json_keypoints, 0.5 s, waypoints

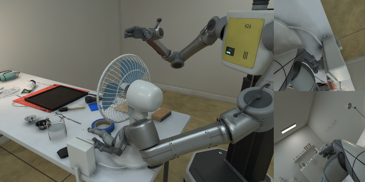R 574 -215 430, 30 95 -9, 94 -28 19, 104, tips 9 -10 133, 25 112 135, 7 113 135, -11 113 131. L 854 172 110, 77 -63 8, 13 28 95, 51, tips 13 -18 134, 22 -87 135, 7 -83 135, -11 -43 71. Camera 839 778 539, -23 -89 -39, -97 25 -1
{"right": {"points": [537.4, -328.7, 440.8, 515.8, -197.4, 418.1, 632.0, -232.4, 442.0], "thumb": [8.8, -9.9, 133.1], "index": [24.9, 112.2, 134.9], "middle": [6.5, 112.7, 135.4], "ring": [-11.4, 113.1, 131.4]}, "left": {"points": [761.2, 248.2, 99.7, 858.1, 182.2, 143.3, 848.9, 162.3, 75.8], "thumb": [13.2, -17.8, 133.5], "index": [21.5, -86.8, 135.4], "middle": [6.5, -83.2, 134.8], "ring": [-11.1, -43.2, 71.2]}}

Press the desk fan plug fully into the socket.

{"right": {"points": [538.5, -327.0, 440.7, 517.0, -195.8, 417.7, 633.2, -230.8, 441.7]}, "left": {"points": [773.9, 262.3, 100.1, 870.1, 195.1, 137.7, 864.4, 180.3, 83.8], "thumb": [12.9, -18.3, 134.0], "index": [29.9, -74.6, 134.1], "middle": [6.6, -83.0, 134.8], "ring": [-11.2, -43.5, 70.7]}}
